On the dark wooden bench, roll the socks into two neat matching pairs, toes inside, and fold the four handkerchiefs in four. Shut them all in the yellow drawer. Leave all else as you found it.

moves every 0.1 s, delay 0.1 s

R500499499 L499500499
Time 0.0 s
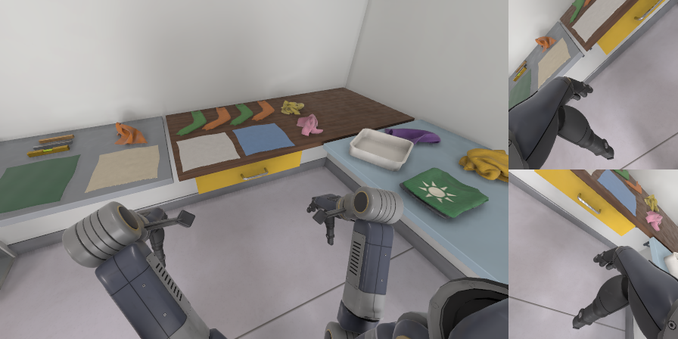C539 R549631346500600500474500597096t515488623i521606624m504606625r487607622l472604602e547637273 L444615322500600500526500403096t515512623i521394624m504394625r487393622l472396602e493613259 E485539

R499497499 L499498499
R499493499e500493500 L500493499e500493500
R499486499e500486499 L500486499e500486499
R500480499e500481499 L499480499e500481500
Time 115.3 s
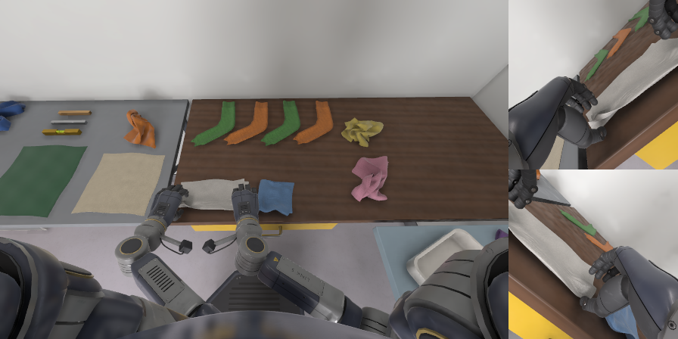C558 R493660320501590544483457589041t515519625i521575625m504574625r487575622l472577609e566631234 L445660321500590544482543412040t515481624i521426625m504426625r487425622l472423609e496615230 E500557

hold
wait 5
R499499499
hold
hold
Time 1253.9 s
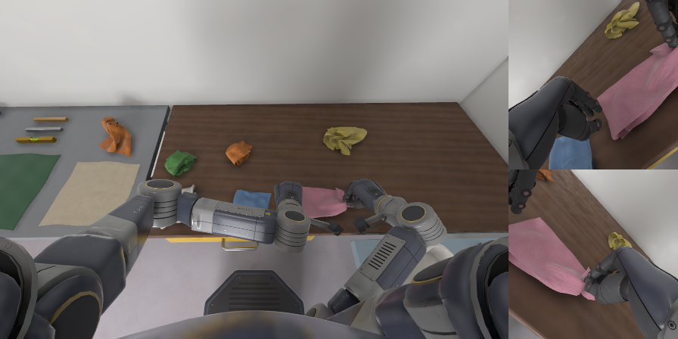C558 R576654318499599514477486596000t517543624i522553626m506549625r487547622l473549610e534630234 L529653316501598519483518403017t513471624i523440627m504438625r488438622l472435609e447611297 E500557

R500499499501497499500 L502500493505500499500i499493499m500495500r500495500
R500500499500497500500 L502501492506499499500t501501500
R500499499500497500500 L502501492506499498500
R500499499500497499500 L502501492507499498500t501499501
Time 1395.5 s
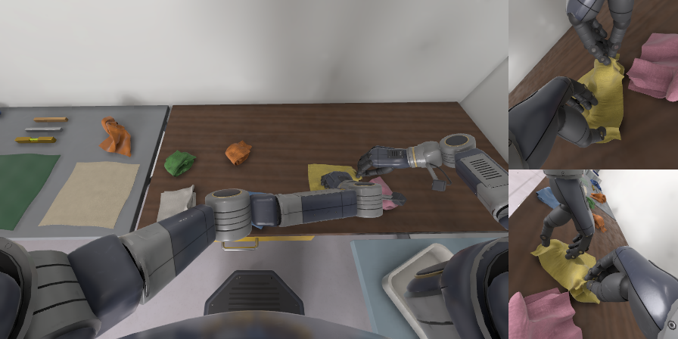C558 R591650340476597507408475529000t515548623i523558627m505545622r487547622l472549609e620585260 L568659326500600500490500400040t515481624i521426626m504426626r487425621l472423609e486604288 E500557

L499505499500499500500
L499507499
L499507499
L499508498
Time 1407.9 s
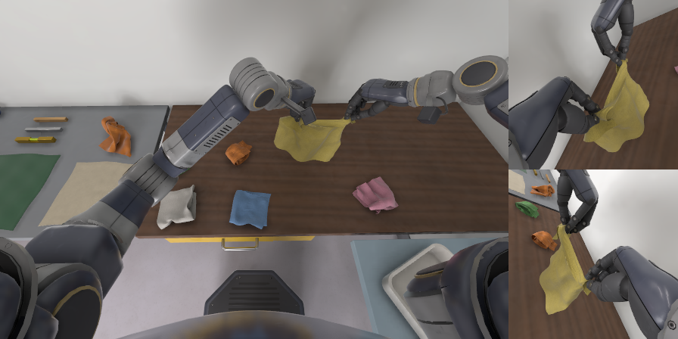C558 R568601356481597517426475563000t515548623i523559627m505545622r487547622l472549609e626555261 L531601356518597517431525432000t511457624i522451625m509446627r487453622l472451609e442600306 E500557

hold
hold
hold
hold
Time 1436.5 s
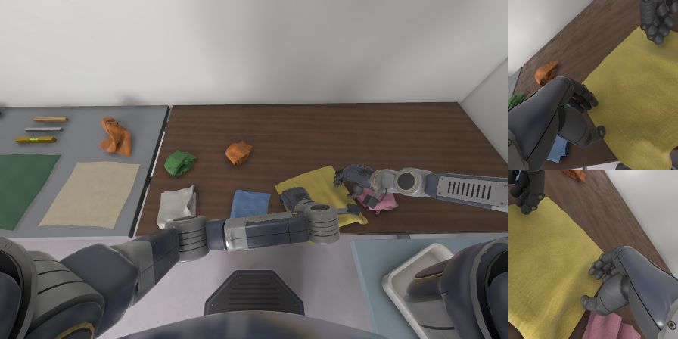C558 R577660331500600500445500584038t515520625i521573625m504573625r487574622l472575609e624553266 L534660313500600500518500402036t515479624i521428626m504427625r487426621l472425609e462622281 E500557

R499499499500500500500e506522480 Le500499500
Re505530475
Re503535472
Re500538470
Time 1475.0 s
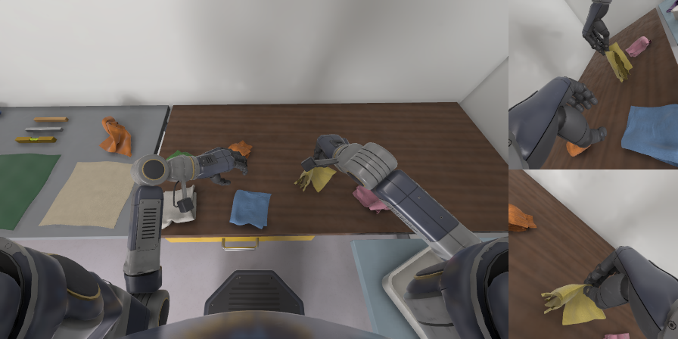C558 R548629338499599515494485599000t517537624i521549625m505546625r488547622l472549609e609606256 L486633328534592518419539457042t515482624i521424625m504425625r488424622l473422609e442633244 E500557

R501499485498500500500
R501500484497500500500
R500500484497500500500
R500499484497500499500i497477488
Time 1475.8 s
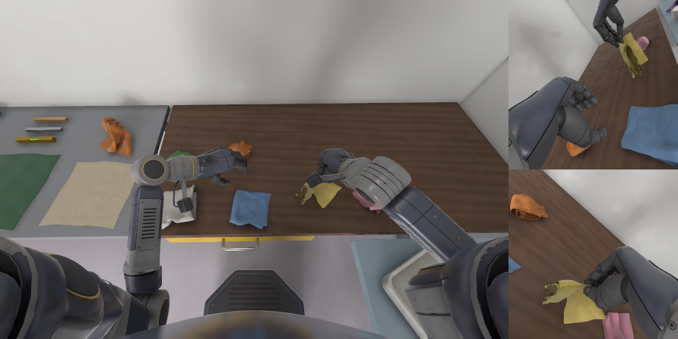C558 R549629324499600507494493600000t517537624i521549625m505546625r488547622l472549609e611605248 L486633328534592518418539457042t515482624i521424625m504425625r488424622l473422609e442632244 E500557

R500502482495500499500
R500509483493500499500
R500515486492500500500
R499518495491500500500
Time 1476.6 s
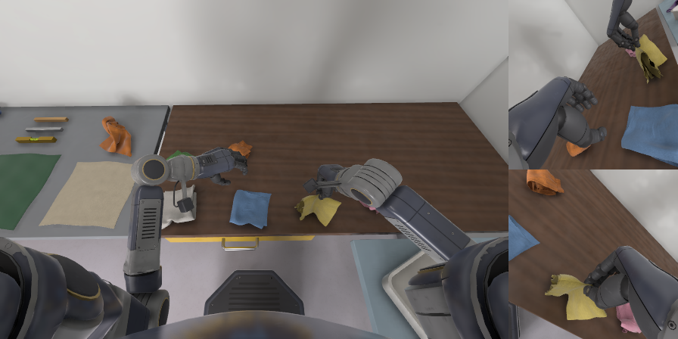C558 R549640319501599485494515599000t517537624i521550625m505546625r488547622l472549609e609606254 L486633328534592518418539457042t515482624i521424625m504425625r488424622l473422609e442633244 E500557

R499514516495500499500
R499512517496500499500
R499511518496500500500
R500510518496500500500
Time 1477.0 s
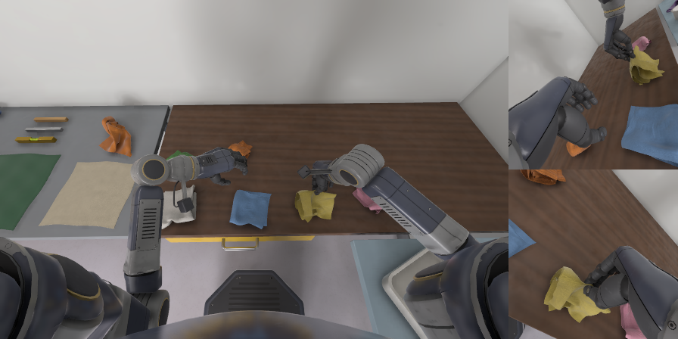C558 R549647326502597477494523597000t517537624i521550626m505546625r488547622l472549609e607606262 L486633328534592518418539457042t515482624i521424625m504425625r488424622l473422609e442633244 E500557

R500510517496500500500e497496519
R500509516496500500500
R500508516497500499500
R499508515497500499500
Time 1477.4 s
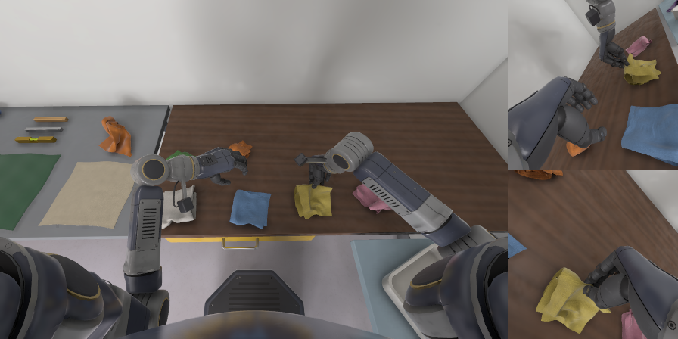C558 R549651334502595470494530595000t517537624i521550626m505546625r488547622l472549609e605605270 L486633328534592518418539457042t515482624i521424625m504425625r488424622l473422609e442633244 E500557

R499508514496500500500
R499507513497500500500
R499506512497500500500
R500506511497500500500
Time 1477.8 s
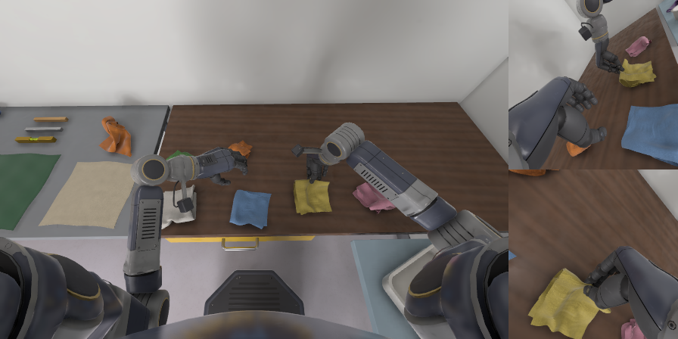C558 R549655340502593465494536593000t517537624i521550626m505546625r488547622l472549609e602604277 L486633328534592518418539457042t515482624i521424625m504425625r488424622l473422609e442633244 E500557

R500506510497500500500
R500505509498500499500
R499504509498500500500
R499504508497500500500
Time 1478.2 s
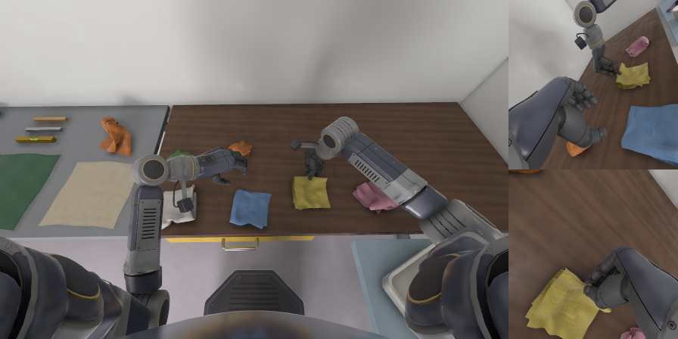C558 R549657345503592460494540591000t517537623i521550626m505546625r488547622l472549609e600603281 L486633328534592518418539457042t515482624i521424625m504425625r488424622l473422609e442633244 E500557

R500504508
R500504507498500500500
R499504506497500500500
R499504506
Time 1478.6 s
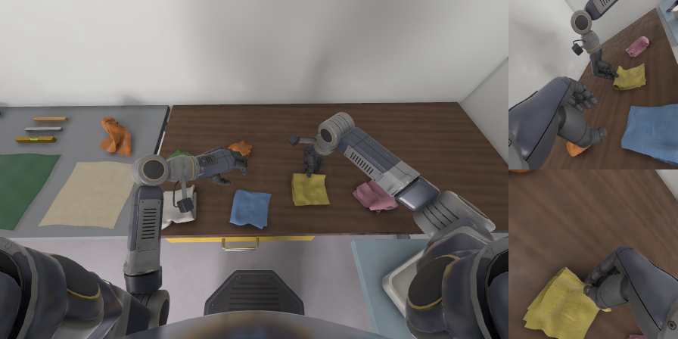C558 R549659348502590456494544590000t517537623i521550626m505546625r488547622l472549609e598602285 L486633328534592518418539457042t515482624i521424625m504425625r488424622l473422609e442633244 E500557

R499503506498500499500
R500501503
R500500500500500500500
hold
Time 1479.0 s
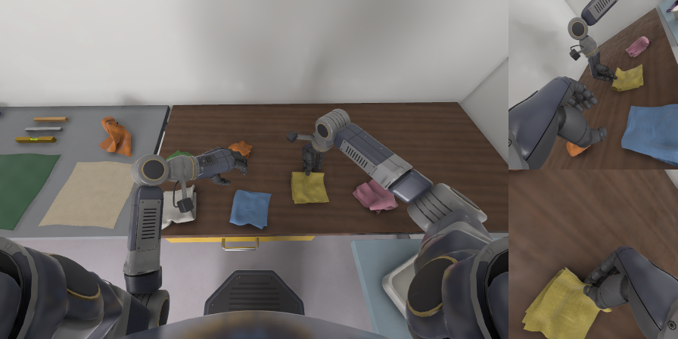C558 R549660350503589454494546588000t517538623i521550626m505546625r488547622l472549609e596601287 L486633328534592518419539457042t515482624i521424625m504425625r488424622l473422609e442633244 E500557

hold
hold
hold
E494499
E476498
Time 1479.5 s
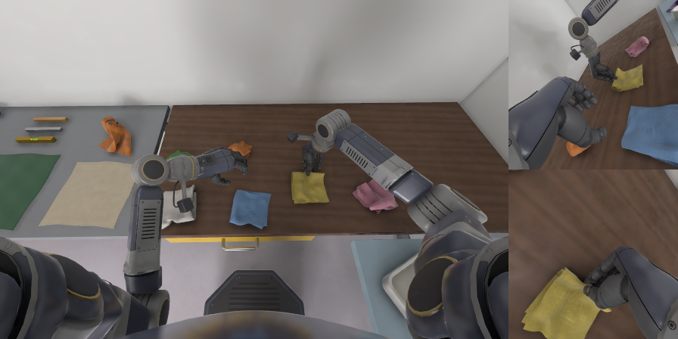C558 R549661350503589454494546589000t517538623i521550626m505546625r488547622l472549609e596601287 L486633328534592518419539457042t515482624i521424625m504425625r488424622l473422609e442633244 E500557

E448496
E416494
E387493
E364491
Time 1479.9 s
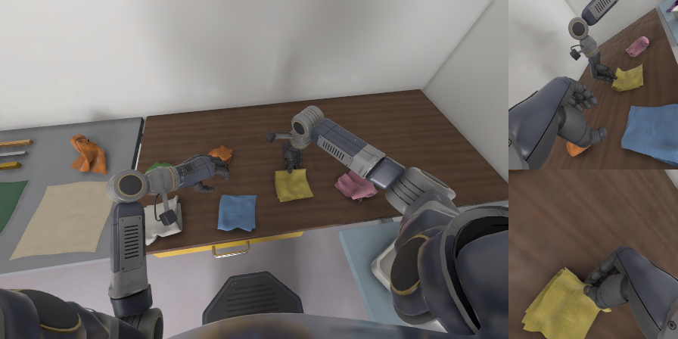C557 R531662355509589455482546587000t517538623i521550626m505546625r488547622l472549609e587602299 L472634324531592523425539446042t515482624i521424625m504425625r488424622l473422609e440634235 E486556

E349490
E343490
E345490
E357491
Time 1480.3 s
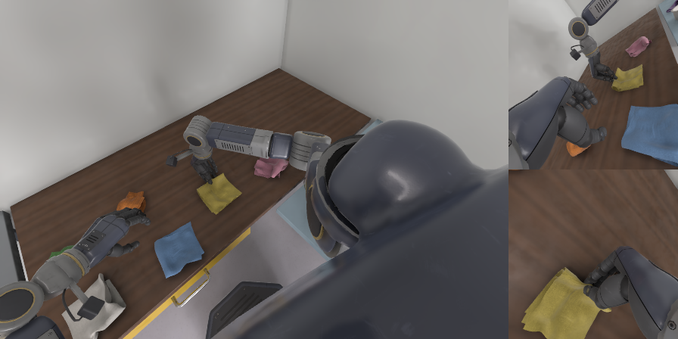C555 R459661352533589468436546562000t517538623i521550626m505546625r488547622l472549609e536602337 L427633293513592536468539413042t515482624i521424625m504425625r488424622l473422609e451633201 E449554

E377492
E404493
E436495
hold
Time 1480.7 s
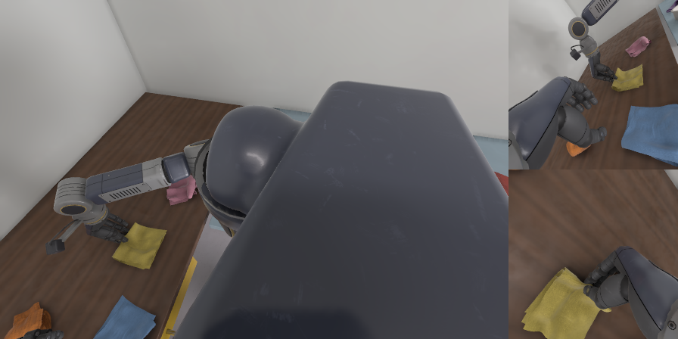C552 R392660307545589492413546516000t517538623i521550626m505546625r488547622l472549609e464601338 L398632241491592538522539411042t515482624i521424625m504425625r488424622l473422609e470632178 E419552

hold
hold
hold
hold
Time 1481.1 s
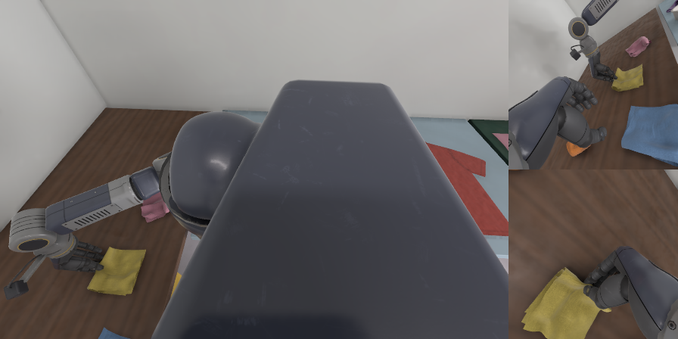C552 R386661289546589499411546501000t517538623i521550626m505546625r488547622l472549609e453602331 L404633225484592535537539415042t515482624i521424625m504425625r488424622l473422609e485633174 E414552

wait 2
E507501
E525504
E553507
E584511
E613515
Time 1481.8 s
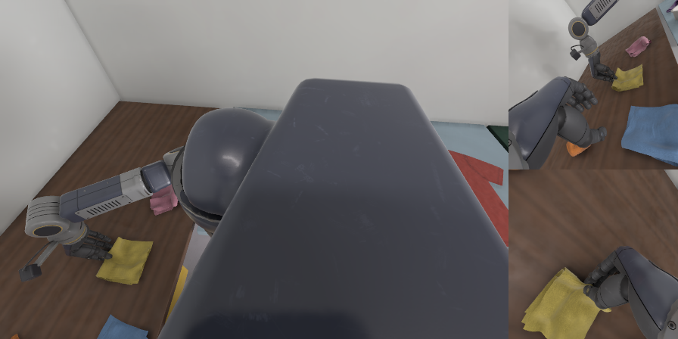C552 R390662293546589497411546506000t517538623i521550626m505546625r488547622l472549609e458603332 L403634228486592536532539414042t515482624i521424625m504425625r488424622l473422609e481634173 E422553

E635518
E651520
E657521
E655521
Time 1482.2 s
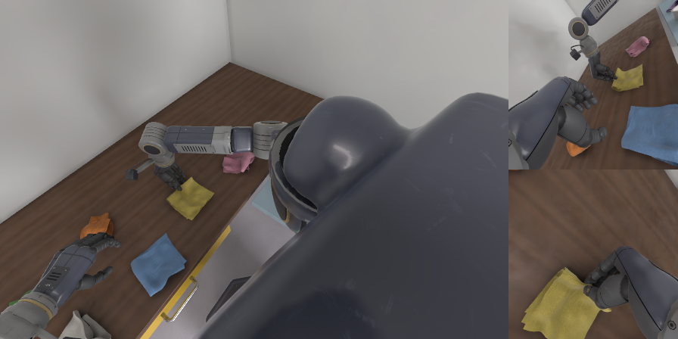C556 R434659341539589476424546546000t517538623i521550626m505546625r488547622l472549609e512600344 L415631278505592538488539409042t515482624i521424625m504425625r488424622l473422609e459631193 E456557

E643519
E623516
E596513
E564509
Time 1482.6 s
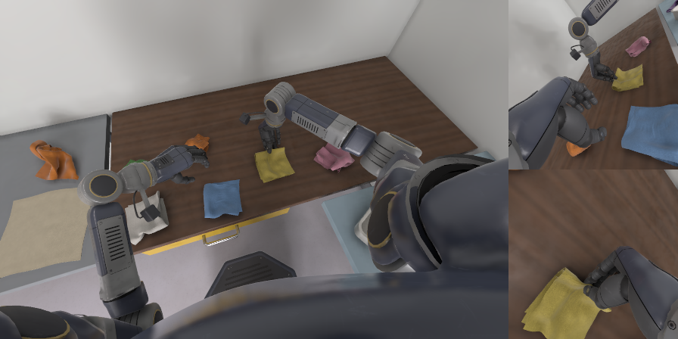C561 R513660360516589457470546583000t517538623i521550626m505546625r488547622l472549609e576601313 L459632322528592527434539436042t515482624i521424625m504425625r488424622l473422609e440632228 E491562

hold
hold
hold
hold
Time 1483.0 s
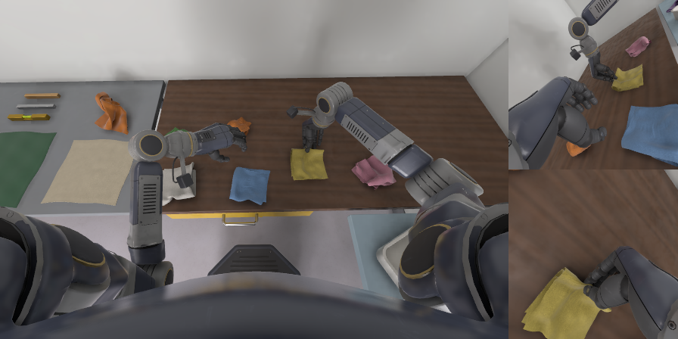C563 R547659353504589454492546588000t517538623i521550626m505546625r488547622l472549609e596599291 L485631329534592519419539455042t515482624i521424625m504425625r488424622l473422609e442631244 E500563

hold
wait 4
Le504500501
hold
hold
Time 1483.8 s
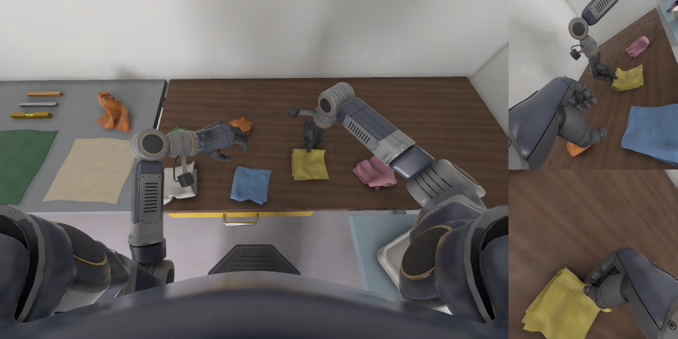C563 R548659352504589454493546588000t517538623i521550626m505546625r488547622l472549609e596599290 L486631330534592519419539456042t515482624i521424625m504425625r488424622l473422609e444631245 E500563

Le505500501
hold
hold
R500497499501500500500 L499499499501498499500
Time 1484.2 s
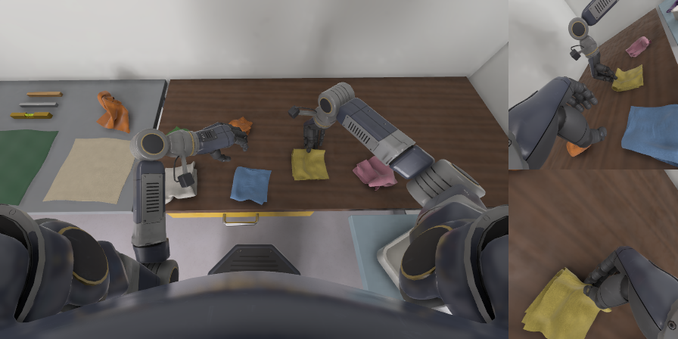C563 R548659352503589454493546588000t517538623i521550626m505546625r488547622l472549609e596600290 L486631330534592519419539456042t515482624i521424625m504425625r488424622l473422609e445631245 E500563

R500495498502500500500 L499499498501496498500
R500494497503500500500e505497498 L499499497501494498500
R499494497503500500500 L499500497502493498500
R500493497503501500500 L500500497502493498500
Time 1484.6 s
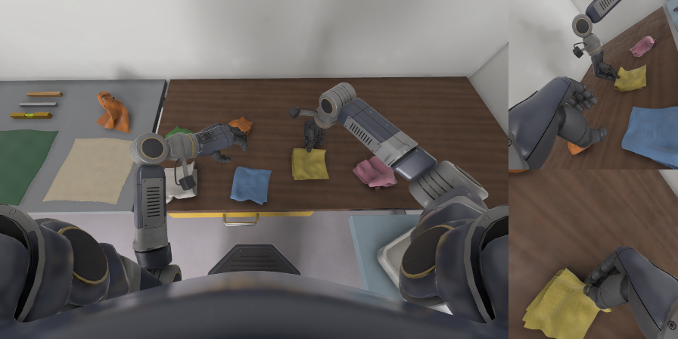C563 R548657352503590457493543590000t517537623i521550626m505546625r488547622l472549609e598599289 L486631329535591522423541451042t515482624i521424625m504425625r488424622l473422609e449631239 E500563

R500492496503501500500 L500500497502492498500e507498484
R499490495504500500500 L499499497502491498500
R500488495504500500500 L499500496502490497500
R500487494505500501500 L498500496503488497500
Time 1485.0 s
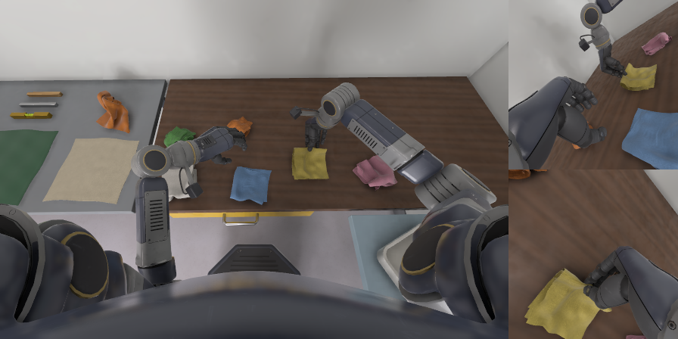C563 R548653351503592462494538592000t517537623i521550626m505546625r488547622l472549609e600599286 L485631329535589529431545443042t515482624i521424625m504425625r488424622l473422609e453629231 E500563

R500485493506500501500 L499500495503488497500
R500482491507499500500 L500500494504488497500
R501479489508498500500 L500502494504487497500
R501478487509498501500 L500503493504486497500
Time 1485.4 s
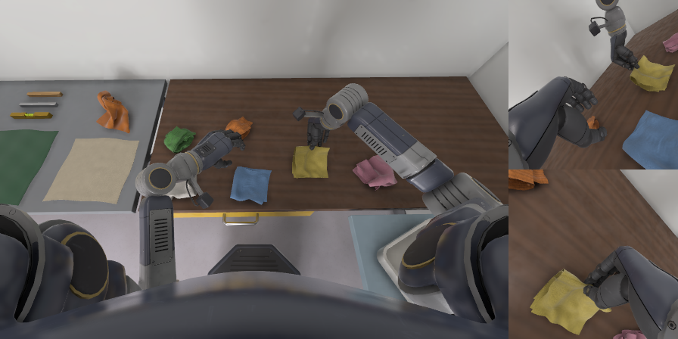C563 R549646348503596471492529595000t517537624i521550626m505546625r488547622l472549609e604600280 L485631327532586540445551434042t515482624i521424625m504425625r488424622l473422609e460624217 E500563

R501477486509498501500e511499483 L499504493505486497500
R501476486508498501500e510497484 L499504493505486497500
R502477487508498501500e508499483 L500504493505486497500
R501481488507498501500e507500485 L500504494505486498500e504481474
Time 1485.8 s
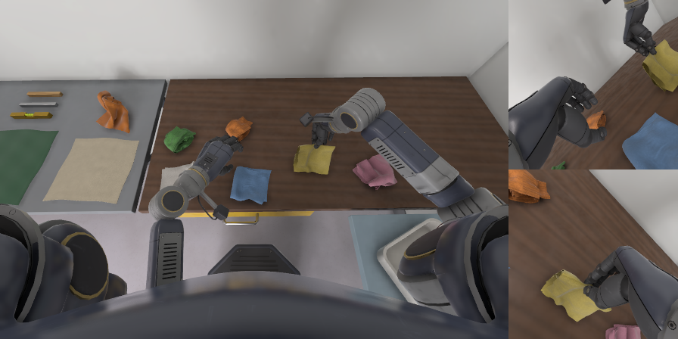C563 R549636343501599485489515598000t517537624i521550626m505546625r488547622l472549609e608600272 L485632325526581552463558428042t515482624i521424625m504425625r488424622l473422609e466615204 E500563

R501484489506498500500 L500504494505486498500e500484478
R501485491504497500500 L500503495505486499500e500485482
R501487493503497500500 L500503496505487499500e500487486
R501488494503497500500 L500503496505488499500e498491490
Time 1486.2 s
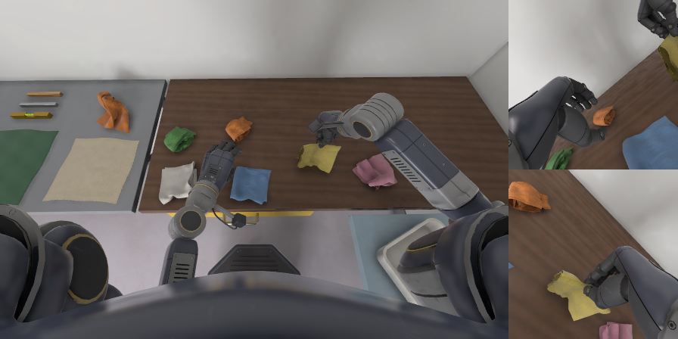C563 R550629340501600493485507599000t517537624i521550625m505546625r488547622l472549609e611599268 L485634324516577562480564426042t515482624i521424625m504425625r488424622l473422609e466609196 E500563

R500490494503497501500 L500503496504489499500e497494493
R500491494502497501500 L500502496503490499500e497496495
R500492495502498500500 L500501497503492500500e498497497
R500494496502498500500 L500501498503493500500
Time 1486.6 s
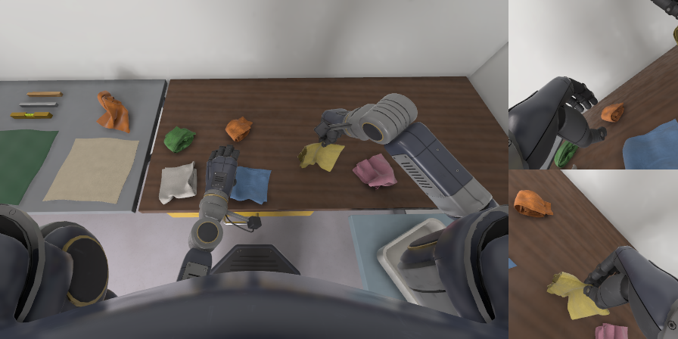C563 R551625338500600497481503598000t517537624i521550625m505546625r488547622l472549609e612598265 L485635323506573568492568428042t515482624i521424625m504425625r488424622l473422609e465607193 E500563

R500495496 L500501498503493499500
R500495497501499500500t504537480 L500501497503494499500
R499496497502499500500 L500501497502495500500
R499497498
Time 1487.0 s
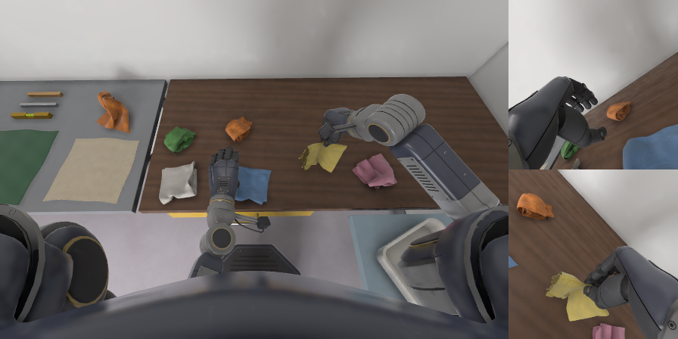C563 R551624337500600499479501598000t517537624i521550625m505546625r488547622l472549609e613598263 L485636322500570572500572430042t515482624i521424625m504425625r488424622l473422609e464607193 E500563

L499500499
hold
hold
hold
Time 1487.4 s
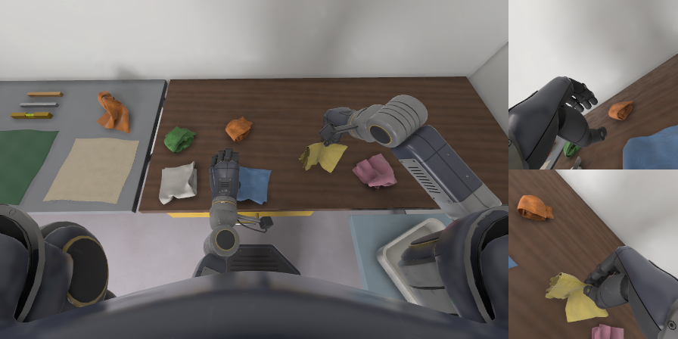C563 R551623337500600500479500598000t517537624i521550625m505546625r488547622l472549609e613598263 L485636322498570572501572430042t515482624i521424625m504425625r488424622l473422609e465606193 E500563

hold
hold
hold
Le494503501
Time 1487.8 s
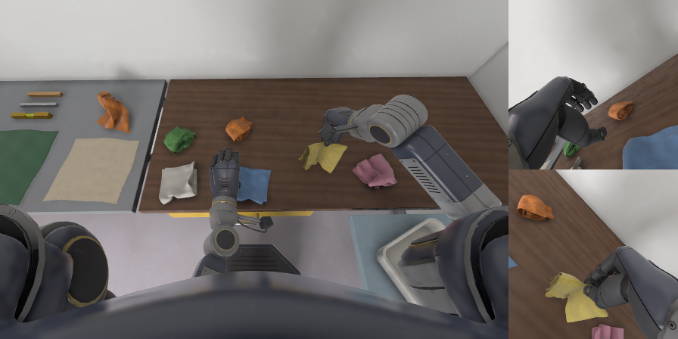C563 R551623337500600500479500598000t517537624i521550625m505546625r488547622l472549609e613598263 L485636322499570572501572430042t515482624i521424625m504425625r488424622l473422609e465606193 E500563

hold
hold
hold
hold
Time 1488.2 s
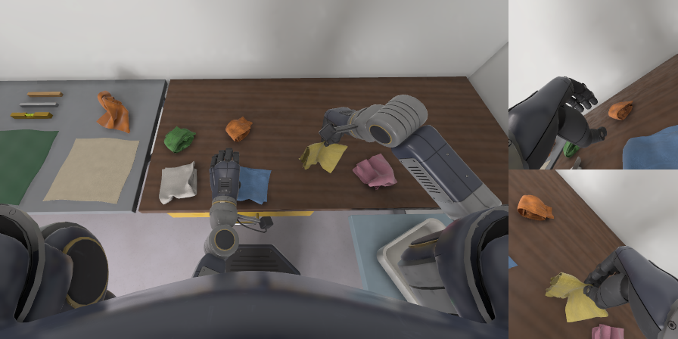C563 R551623337500600500479500598000t517537624i521550625m505546625r488547622l472549609e613598263 L485636322499570572501572430042t515482624i521424625m504425625r488424622l473422609e463607193 E500563

B499500500
B491500500
B478500500
B464500500
B452500500
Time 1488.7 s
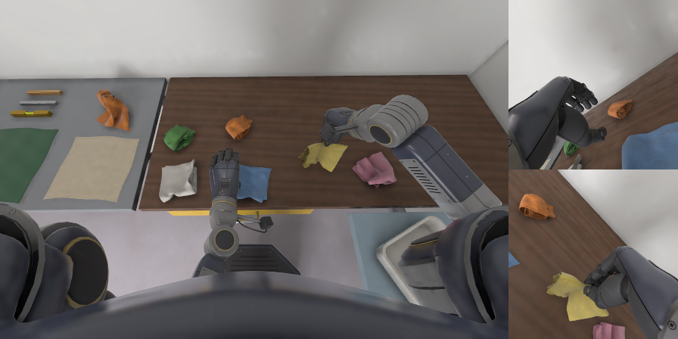C563 R551624332500600499479501598000t517537624i521550625m505546625r488547622l472549609e613598255 L485636318499570571501571430042t515482624i521424625m504425625r488424622l473422609e463607185 E500563

B444500500
B441500500
B442500500
B446500500
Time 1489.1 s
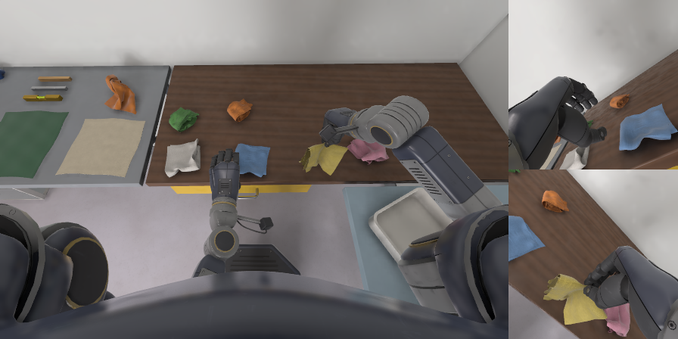C564 R550624328500600500480500598000t517537624i521550625m505546625r488547622l472549609e611599251 L484636315500569572499572431042t515482624i521424625m504425625r488424622l473422609e460608184 E500563

B455500500
B466500500
R499501502 B480500500
hold
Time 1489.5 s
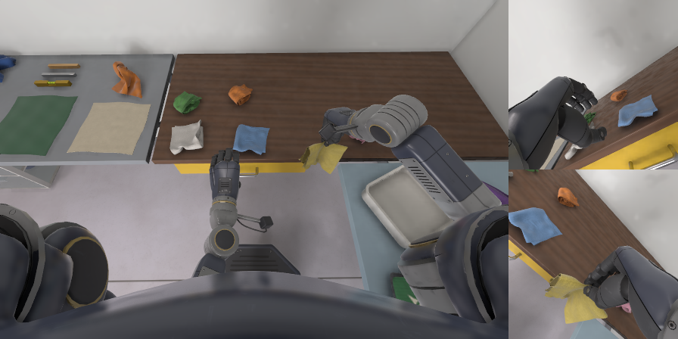C563 R552621334500600500480500598000t517537624i521550625m505546625r488547622l472549609e613597260 L486634320500569572500572431042t515482624i521424625m504425625r488424622l473422609e462606192 E500563

hold
hold
hold
hold
